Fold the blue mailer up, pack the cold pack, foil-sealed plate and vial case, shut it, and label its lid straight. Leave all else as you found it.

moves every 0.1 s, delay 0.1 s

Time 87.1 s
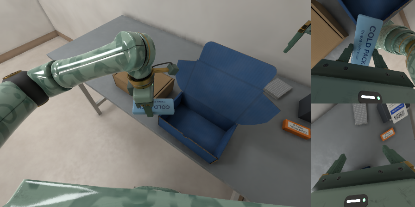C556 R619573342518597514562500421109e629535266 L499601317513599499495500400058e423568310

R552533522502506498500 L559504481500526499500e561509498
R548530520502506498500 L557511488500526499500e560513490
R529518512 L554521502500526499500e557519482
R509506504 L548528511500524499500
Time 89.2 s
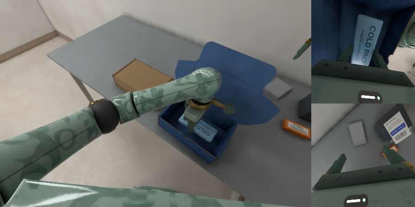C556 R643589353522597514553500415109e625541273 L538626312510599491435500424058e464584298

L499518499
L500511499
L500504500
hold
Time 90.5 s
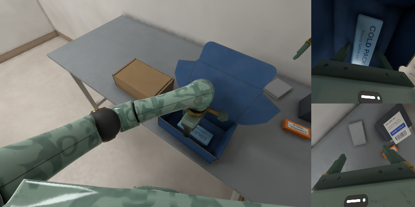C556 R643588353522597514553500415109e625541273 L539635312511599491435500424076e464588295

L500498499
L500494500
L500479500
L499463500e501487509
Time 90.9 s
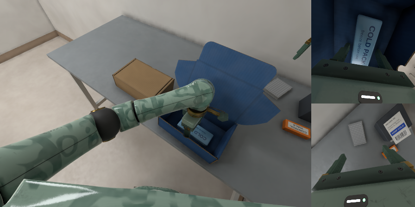C556 R643589353522597514553500415109e625541273 L539634312511599491435500424076e464588295

L497453500
L492450500
L477456502
L461462504
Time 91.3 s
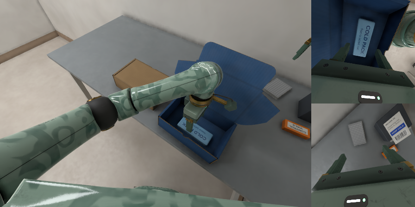C556 R643589353522597514553500415109e625542273 L537616313511599492436501424076e462580302

L452466505
L448467505e452478518
L447468504e450477514
L447469505e450474510
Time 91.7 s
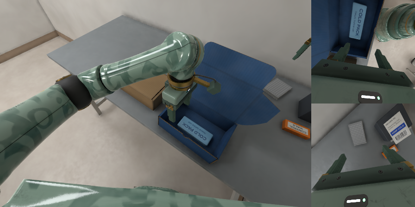C556 R643589353522597514553500415109e625542273 L518600314511599492436501424076e444571311

L446469505e450472505
L446468505e450471500
L446468504e450471496
L451471504e453467493
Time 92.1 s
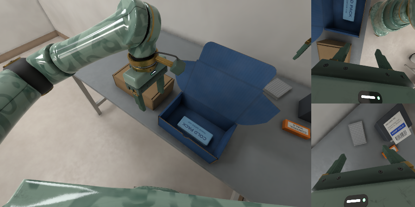C556 R643589353522597514553500415109e625542273 L495587317511599492436501424076e422560313

L469482503e470475494
hold
L499499499
hold
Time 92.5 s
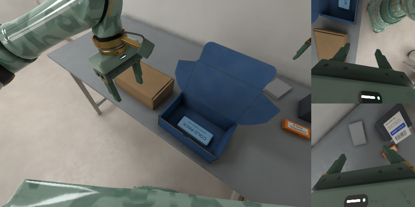C556 R643589353522597514553500415109e625542273 L481579318511599491435501424076e409551311

L499500500
R499503500e500506501 L499503500e497495501
R500511500e501515502 L500510500e494493503
R500518500499500500500e502523502 L500517501499500500500e493498505
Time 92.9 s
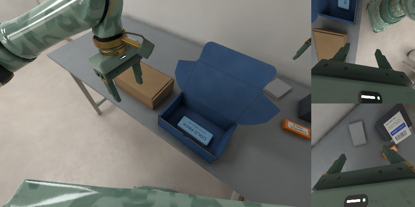C556 R643589353522597514553500415109e625542273 L481579318511599491436500424076e408549311

R500522500e503527502 L500521501e494504506
R500527500e504529501 L500526500e495510505
R500526500e504527501 L500525500e496512505
R500522500e504525501 L500521499e497513506
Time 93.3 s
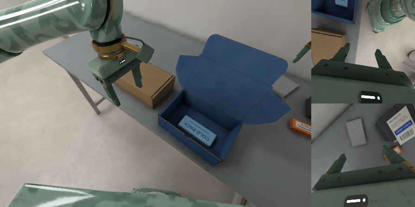C556 R643591349522597513553499415109e626545270 L481580315510599490435499424076e405542309

R500519500e504523501 L500519499e498513506
R500520499e504523501 L500520500e498513506
R500518499e504521501 L499518500e498512506
R499518499e504521501 L500518499e498513506
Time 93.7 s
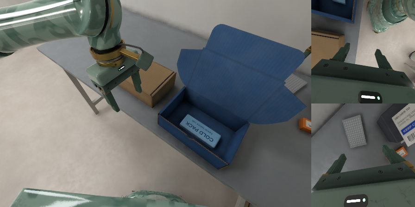C556 R643592346522597513552500415109e627547266 L480581311510599490435499424076e404539308

R499516500e504519501 L500516499e499513506
R500516499e504519501 L500516499e499512506
R500516499e504519501 L500516499e499512507
R500518499e504520501 L500517499e499513507
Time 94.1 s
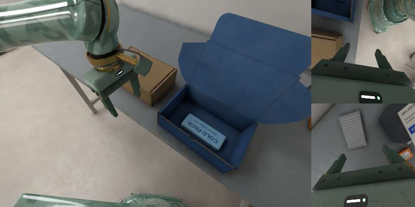C556 R642591342522597513552500415109e629548262 L480580307510599490436499424076e403537307

R500516500e504520501 L499517500e499512507
R499514499e505520501 L499515499e499510507
R500510499e505517500 L500510498e499506506
R500503499e502510500 L500504499501500500500e500500503
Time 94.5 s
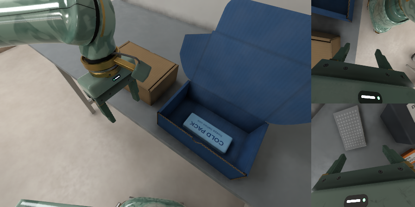C556 R642589337522597513552500415109e630547258 L479579302511599490435499424076e402533305

Le500497500
hold
hold
L500501500
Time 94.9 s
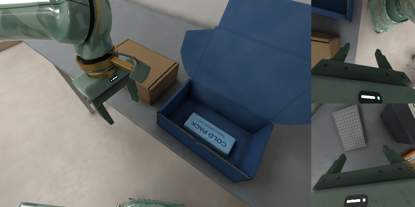C556 R642587335522597514552500415109e631547257 L479577300511599491435500424076e401530304

R500500500
R508502508
R518505521501500500500
R524508529
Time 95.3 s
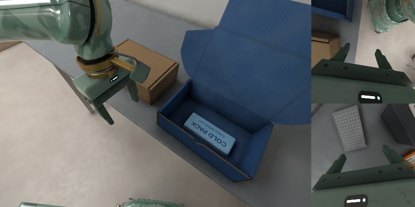C556 R643588337522597513552500415109e630547258 L479577300511599491435500424076e401530304

R526508530
R518504520
R507501508
hold
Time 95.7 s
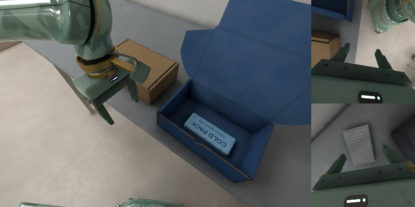C556 R652591348521597513552500415109e622548271 L479577300510599491435500424076e401530304

hold
hold
R500502500
R501503501
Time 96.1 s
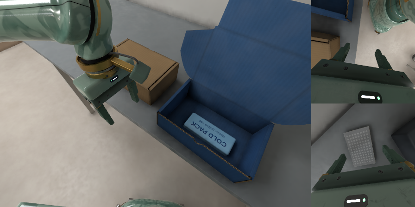C556 R653591348522597514552500415109e622548272 L479577300510599491435500424076e401530304

R502504502
R502504502
R502504502
R501504502
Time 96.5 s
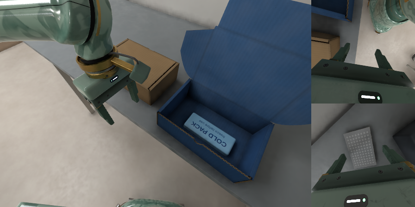C556 R654593349522597513552500415109e621548273 L479577300511599491435500424076e401530304

R501504502
R501505502
R501505501
R501505500
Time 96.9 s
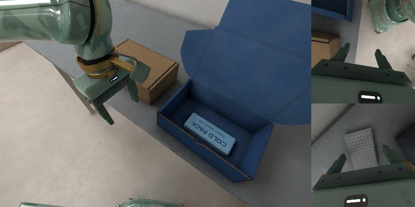C556 R654595350522597514552500415109e619548274 L479577300510599491435500424076e401530304

R500504500
R500504500
R500505499
R500504499
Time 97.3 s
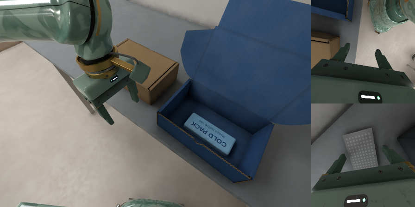C556 R654598351522597514552500415109e619549275 L479577300511599491435500424076e401530304

hold
hold
R500499500500500499480
hold
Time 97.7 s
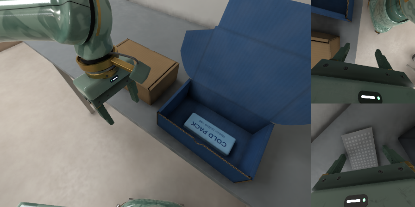C556 R654599351522597514552500415109e619550275 L479577300511599491435500424076e401530304

hold
hold
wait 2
R500500499501500501496
hold
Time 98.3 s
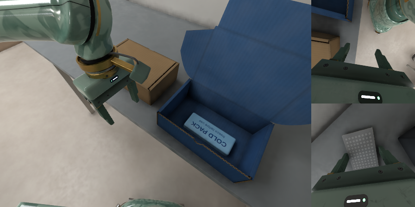C556 R654599351522597514552500415089e619550275 L479577300510599491435500424076e401530304

R500500499500500500496
hold
R500499500500500500496
hold
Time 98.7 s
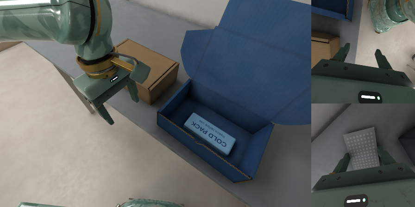C556 R654599351522597514552500415081e619550274 L479577300510599491435500424076e401530304

hold
hold
R499483499
R497466497
R489460492500496500500
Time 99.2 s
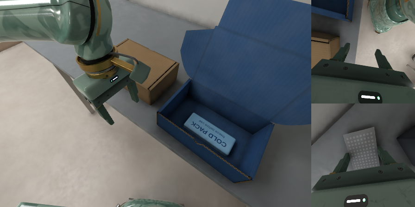C556 R654594350522597514552501415081e619549274 L479577300510599491435500424076e401530304

R479464486499492500500
R469467480499490500500
R462468475499488500500
R459469473499486501500
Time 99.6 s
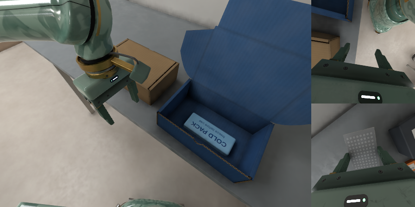C556 R644579344521596517562500422081e625546267 L479577300510599491435500424076e401530304

R458469473499486501500
R458469473499486501500
R461472474499487501500
R476483484499492501500
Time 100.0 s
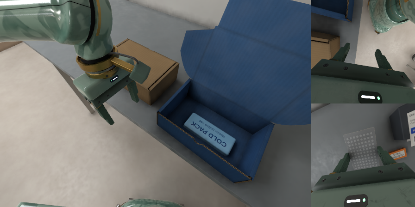C556 R626565333518596521577500436081e631541257 L479577300511599491435500424076e401530304

hold
R499499499499499501500
hold
hold
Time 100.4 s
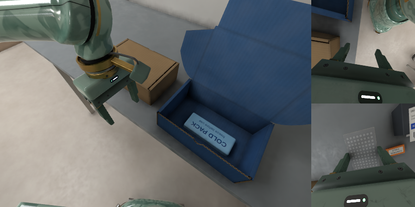C556 R622562330516597521580500440081e632539255 L479577300510599491435500424076e401530304

hold
R500500500
R500498500e501495497 L500498499
R499491499501500500500e500488496 L500492499e500490497
R499483498e499481495 L500485498e499480494
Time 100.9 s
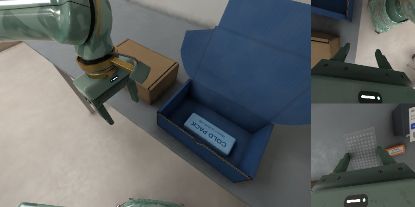C556 R622562330516597521580500440081e632538255 L479577300510599491435500424076e401530304

R500478497e498476496 L500479498501500500500e499475492
R500474498e497474497 L499475499e500473491
R499473499e496474498 L499475499e500473491
R499476500501500500500e496476498 L500477499e500475491
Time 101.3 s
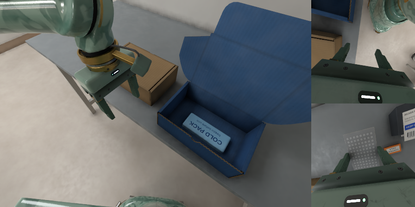C556 R623560333516596521580500440081e632536257 L480576304510599492435501424076e402527305

R500478500e496476498 L500478499e500476492
R500479499e496476498 L500478500e500477492
R500477499e496476498 L500478500e500477492
R500478500e496476498 L500479499e501477493
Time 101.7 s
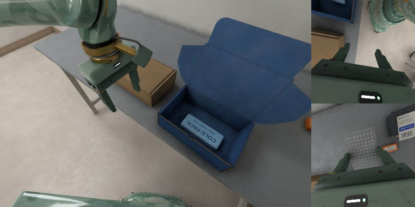C556 R623560338515596522580501440081e630535261 L480575309510599492435501424076e402526306

R500479500e496476499 L500480499e501478493
R500479500e496476499 L500479500e500478493
R500478500e496475499 L500478500e501477493
R499478499e496475499 L500478500e501477493
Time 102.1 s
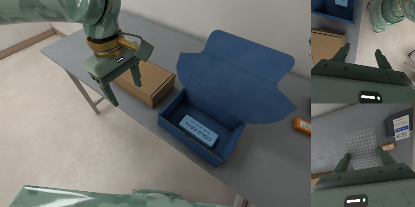C556 R624561343515596522580501440081e629534265 L481576313510599492435500424076e403525307

R500482500e496477499 L500482500e501480494
R500488501499500500500e496481499 L500487500499500500500e500485495
Le501492498
L499499501
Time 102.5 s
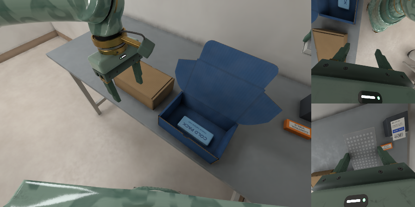C556 R624563348515597521580501440081e628534269 L481578318510599491435500424076e404527309

hold
L500497500
hold
R499497499
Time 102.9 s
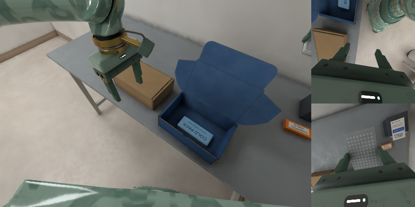C556 R624563348515597521580500440081e627534269 L481578318510599491435500424076e404526309

R486489493500495500500
R467476484500488500500
R456467478500484500500
R452465477500482500500
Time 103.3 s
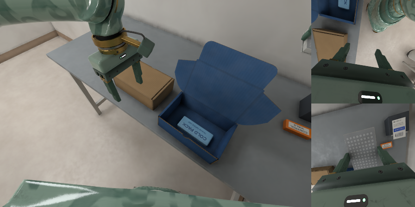C556 R617558345514596523585500447081e628532267 L481578318510599491435500424076e404526309

R452470478500482500500
R452478478499483501500
R450486478499480501500
R447494477499476500500
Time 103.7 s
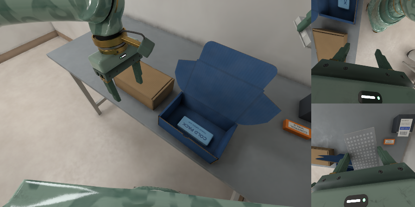C556 R597546335508596526596500471081e628525266 L481578318510599491435500424076e404526309

R446504477499474500500
R445510478499474500500
R446515478499474500500
R447518478499473500500
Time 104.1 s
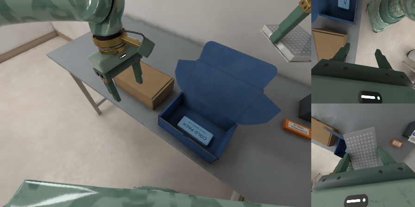C556 R574547326499597526600499508081e625524270 L481578318510599491435500424076e404526309

R453524481499475500500
R459531484499478500500e490524519
R469540487500482501500e491535515
R478548491500485501500
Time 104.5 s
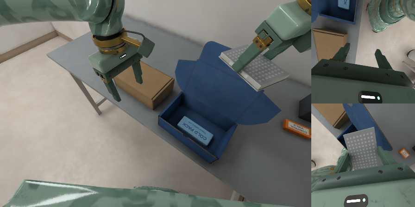C556 R553558318490597523590499543081e621531278 L481578318510599491435500424076e404526309

R483554493500487500500
R486557495500488500500
R487558495500488501500
R488559495500488501500e493550490
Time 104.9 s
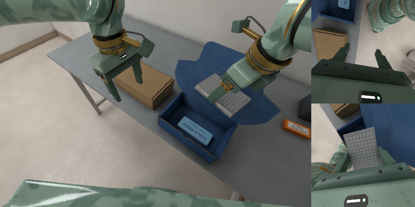C556 R545581315485597520579499561081e618549280 L481578318510599491435500424076e404526309

R489558495501488500500e491549487
R489558495501488500500
R492540496500492500500
R497517498500496500500
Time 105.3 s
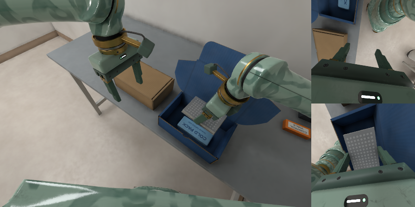C556 R539607312481597517567500575081e615570275 L481578318510599491435500424076e404526309

hold
hold
R500516500500501500508
R499533500
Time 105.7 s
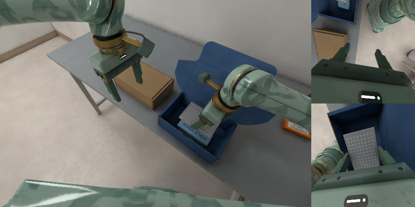C556 R539611312480597516564500577081e614573274 L481578318510599491435500424076e404526309

R499537500
R500533500
R501524499
R501515499
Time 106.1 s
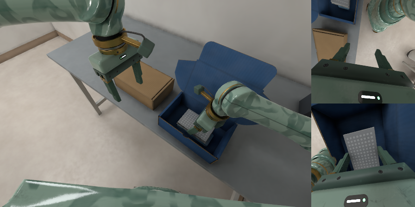C556 R538626312480597516565500576081e612581269 L481578318510599491435500424076e404526309

R500506499
hold
hold
R500500500
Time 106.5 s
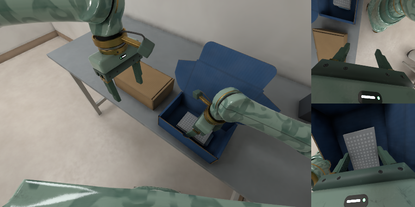C556 R538630312480597516565500576081e612583267 L481578318510599491435500424076e404526309

R500500500500500500522
hold
hold
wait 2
R500496500
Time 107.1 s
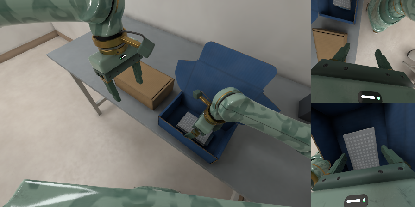C556 R538630312480597516565500576103e612583267 L481578318510599491435500424076e404526309

R500490500
R500473499
R501456499500500499487
R505447497498500497500
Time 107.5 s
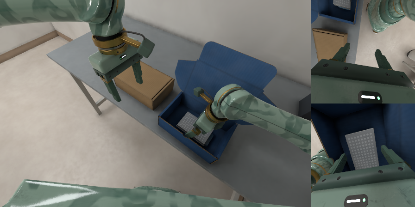C556 R538624312480597517565500576103e613580269 L481578318510599491435500424076e404526309

R511444495495500495500e506462522
R517443492493500493500
R518448490492500491500
R513467493
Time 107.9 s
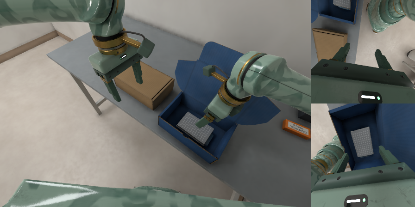C556 R543601310487598511564500577090e616564278 L481578318510599491435500424076e404526309

hold
R501499499
hold
B500501500
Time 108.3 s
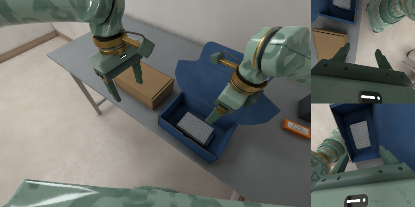C556 R546593309492599507564500577090e617555280 L481578318510599491435500424076e404526309

B502509496
B505524489
R497499501 B508538483
B509546480
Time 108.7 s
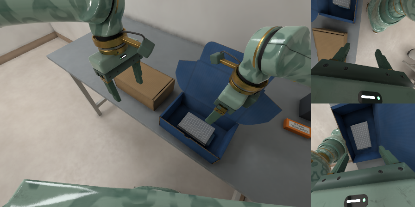C556 R546593309491599507564500577090e615555281 L481578318510599491435500424076e403526309

B510547480
B509541482
B506528487
B502512494
